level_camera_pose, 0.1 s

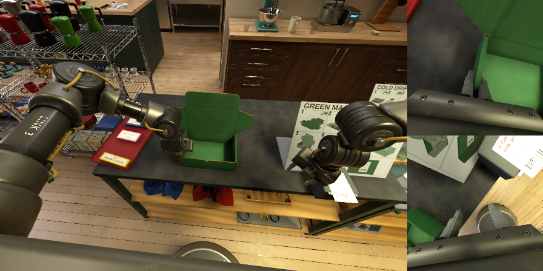R 334 523 262, 4 98 20, 67 13 -74, 60. L -93 615 447, 5 87 49, 99 0 -11, 9. Base. Camera 654, 0 76 64, 100 0 0
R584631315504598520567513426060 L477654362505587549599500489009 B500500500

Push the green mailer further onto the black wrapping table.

R599631315504599514550511414060 L476654367505587550599500490000
